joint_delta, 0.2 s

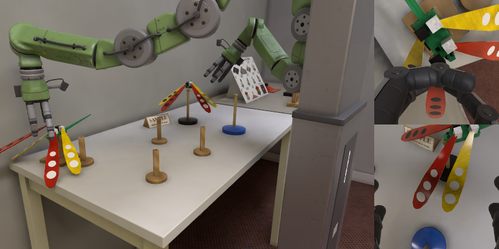R joints 20 -25 20 136 163 129 -163, 405 -188 1019, 53 32 -79, 38 -92 -11, 126, tips 18 -74 147, 18 74 147, -18 74 147, -18 -74 147. L joints 33 28 25 46 140 122 88, 544 486 910, 3 -2 -100, -95 30 -3, 47, tips 18 85 142, 18 21 103, -18 -15 147, -18 16 147. Torso joints 784. Base. Camera -295 793 1162, 63 -72 -29, -75 -66 1

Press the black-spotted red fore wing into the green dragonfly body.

L498496491504508486511501t500500500i500500500m500509496r500490496 B500500500
